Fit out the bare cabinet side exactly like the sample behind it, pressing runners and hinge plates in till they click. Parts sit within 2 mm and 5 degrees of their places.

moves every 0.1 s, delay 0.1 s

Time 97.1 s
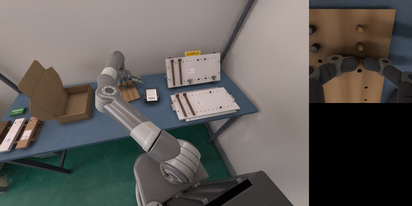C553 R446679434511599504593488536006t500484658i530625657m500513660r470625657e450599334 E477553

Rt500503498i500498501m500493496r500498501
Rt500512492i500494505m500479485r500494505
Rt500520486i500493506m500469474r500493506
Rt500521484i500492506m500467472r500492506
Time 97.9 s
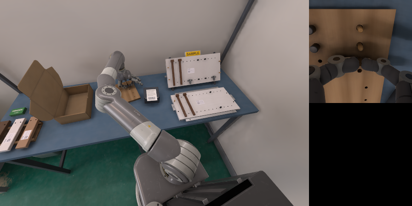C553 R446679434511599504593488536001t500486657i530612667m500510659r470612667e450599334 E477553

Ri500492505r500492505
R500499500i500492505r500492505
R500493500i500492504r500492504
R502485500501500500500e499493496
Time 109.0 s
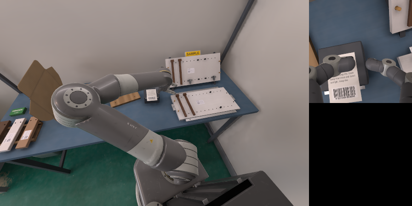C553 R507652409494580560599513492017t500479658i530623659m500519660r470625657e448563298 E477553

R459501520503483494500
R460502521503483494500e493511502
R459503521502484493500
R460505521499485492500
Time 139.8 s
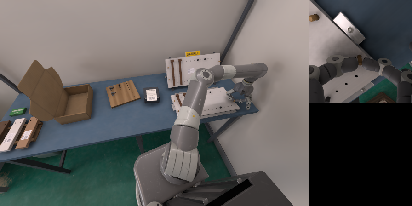C553 R659677393507600495583491445006t500484657i530594676m500513660r470595676e561600365 E477553

Rt500499500i500504498m500502500r500504498
R500498499i500515492m500502500r500515492
R501491499502500503500t500500501i500517491r500517491
R502485498503500505500i500516490r500516490
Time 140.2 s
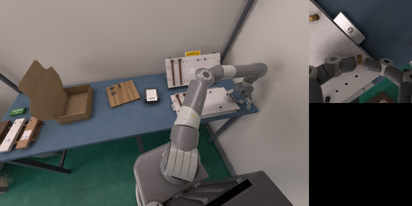C553 R659677393507600495583491445011t500481657i530599674m500516659r470600674e561599365 E477553

R502488498502500503500i500514490m500501501r500515489
R500496500i500512491r500512491
Rr500508493
Rt500504500i500506496m500496500r500504496
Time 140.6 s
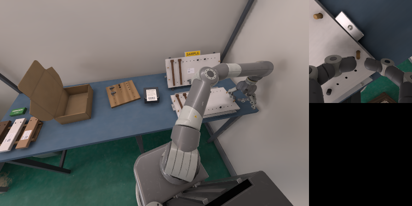C553 R660672392503600498583496445013t500481658i530619661m500517660r470621661e564596363 E477553

R501500499t500505500m500495500r500502498
Rm500495500
Rt500504500m500495500
Rt500504500m500495500
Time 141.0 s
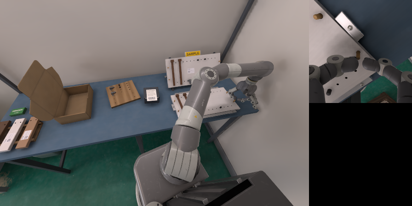C553 R660672392503600498583496445005t500485658i530624657m500513660r470625657e564596363 E477553

Rm500495500
Rt500504500
R500504500t500502499m500495498r500499501
R499508500i500497502r500494505
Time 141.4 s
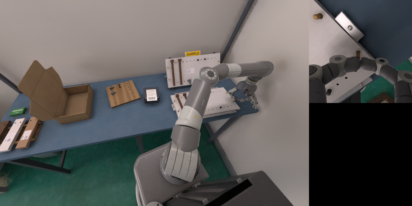C553 R660672392503600498583496445000t500488658i530624658m500508661r470625657e564596363 E477553

R499510500i500495504r500493506
R499511500t500501500i500496504r500492506
R500513500t500502500m500494497r500493505
R500515500i500503497r500497502e499510502
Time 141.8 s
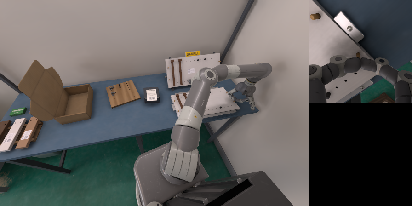C553 R660675393503600498583496445000t500489656i530617664m500508660r470617663e564597363 E477553

R500516500r500501500e500510502
R500517500i500500499r500502499e501510502
R501516499i500499501
Rt500502502m500491496
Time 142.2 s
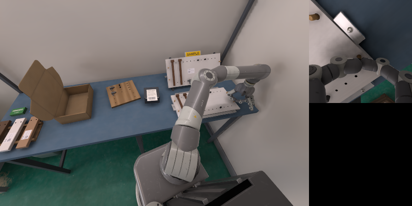C552 R660677393504600499583496445000t500490653i530618662m500509660r470617664e565599364 E477553

R501515499i500498502
Rm500490495r500499500
R501512500
R500501499t500503503i500498501m500488495r500499501
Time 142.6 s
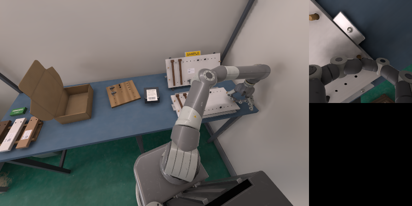C552 R660677393504600499583496445000t500491652i530616664m500509660r470616664e565599364 E477553

R498488499501499500500t500503502
R489480499505497496500t500500502i500502499m500494496r500502499
R477476499508494492500t500493501i500507495m500505498r500506495
R470479498510493490500t500488502i500509493m500512499r500508493e443471508
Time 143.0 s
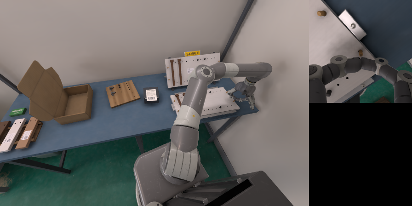C553 R656671392507600504585496447000t500490656i530617663m500508661r470617664e559594364 E477553

R469484497512492489500m500511500r500507494e440473504
R467487496512492488500e440474499
R464487496512492487500e441474494
R459489497511490487500e441475489
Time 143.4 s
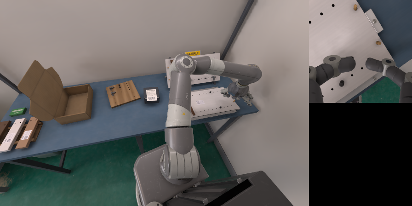C553 R643664392523594524590489457017t500479657i530623658m500519660r470624657e533582366 E477553

R453490497509488487500e441477484
R448491499507487489500e443479480
R445491501505486491500e448482478
R445492502503485493500e452485476
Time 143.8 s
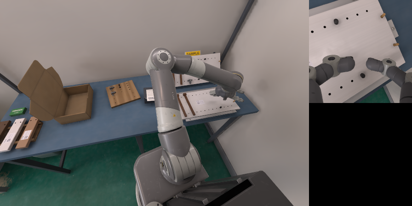C553 R622659392534584542593476472018t500478658i530623658m500520660r470624657e508571359 E477553

R446494503501484494500
R445495505500484495500
R445494506499484496500
R444495507498484497500
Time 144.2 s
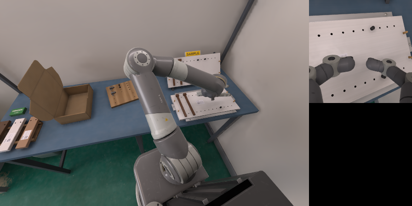C553 R597656393531580551594467495018t500478658i530623658m500520660r470624657e487565347 E477553

R445496507498484498500
R446496507498484498500
R446496506498483498500e473495469
R445496507498483498500e474496468
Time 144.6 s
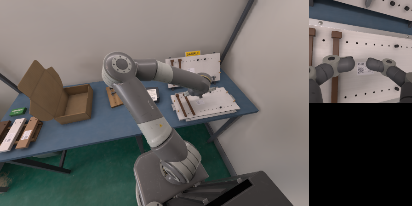C553 R572654396521580555591463519018t500478658i530623658m500520660r470624657e471561333 E477553

R445497506498483498500
R445498506499483498500
R445498506499483497500
R445499506499483497500
